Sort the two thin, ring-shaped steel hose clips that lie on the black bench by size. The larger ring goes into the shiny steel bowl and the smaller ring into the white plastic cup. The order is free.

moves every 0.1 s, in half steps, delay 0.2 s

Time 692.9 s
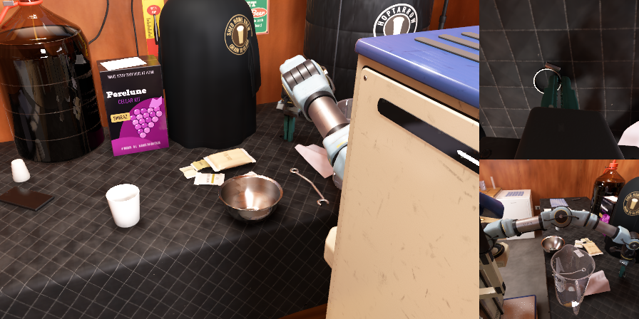C530 R541679602500600506581504441005e539593511

hold
hold
hold
R500482498e496494497
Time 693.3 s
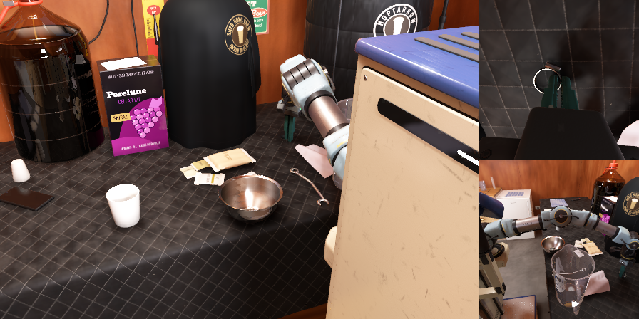C530 R541679602500600506581504441005e539592510

R497462496e493484495
R493438491498498500500e495472491
R487422481496494501500
R475412467492488499500
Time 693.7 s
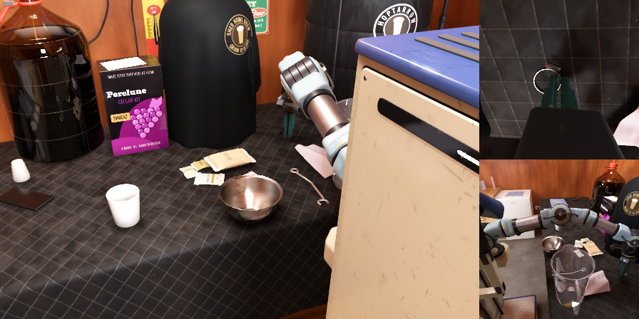C530 R540672601499600506581504442005e538589509

R463414450490484497500
R449428436494480499500
R440446425498478500500
R435462418498478500500
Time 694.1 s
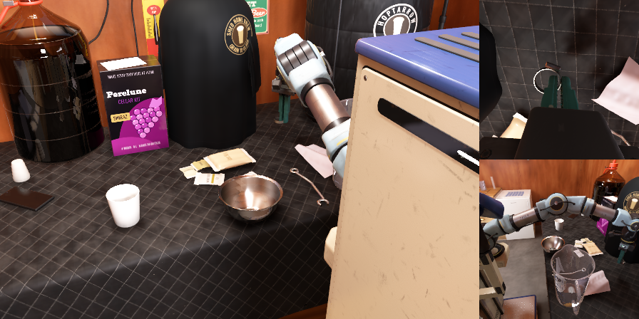C530 R532655592500600501588501452005e533575502

R432476414498478498500
R430488412500478498500
R430494412500478500500
R430498414498478500500e463456436
